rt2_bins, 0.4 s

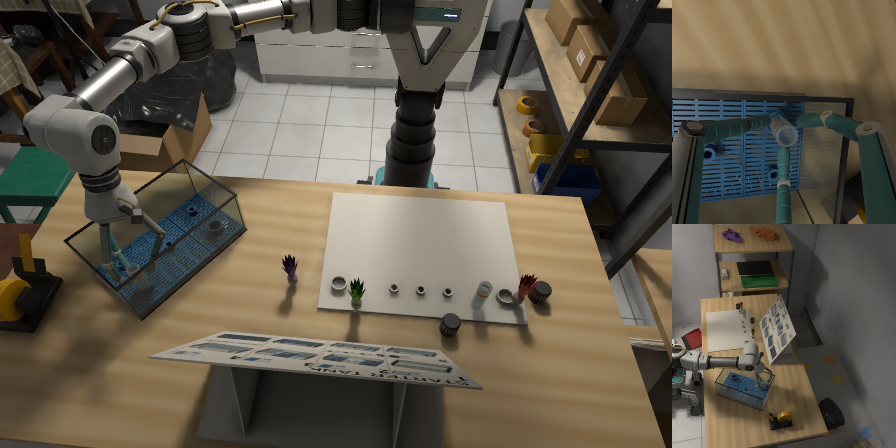R 716 -551 79, 27 1 -96, 52 -84 14, 36, tips 0 -24 199, 21 12 199, -22 13 199. Base. Camera 1099 -83 795, -61 -10 -79, -14 99 -2

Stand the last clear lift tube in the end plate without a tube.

0 126 128 144 128 128 128 199 128 127 128 128 128 128 128 128 128 128 128 128
